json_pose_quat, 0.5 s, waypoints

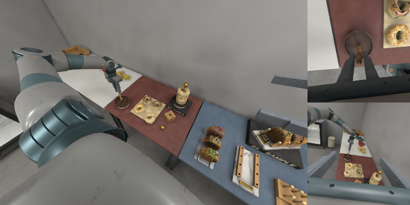R 431 -60 624, 8 96 -28, 99 -5 12, 128. L 410 698 180, 0 0 -100, 17 -98 0, 24. Base. Camera 113 51 809, 48 41 -77, 64 -77 0
{"right": {"position": [0.431, -0.060, 0.624], "rotation": [0.379, -0.554, -0.576, -0.467], "gripper": 0.128}, "left": {"position": [0.410, 0.698, 0.180], "rotation": [0.002, 0.996, 0.088, 0.001], "gripper": 0.024}, "base": [0.000, 0.000, 0.000]}

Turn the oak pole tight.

{"right": {"position": [0.431, -0.061, 0.624]}, "left": {"rotation": [0.002, 0.757, 0.653, 0.000]}}
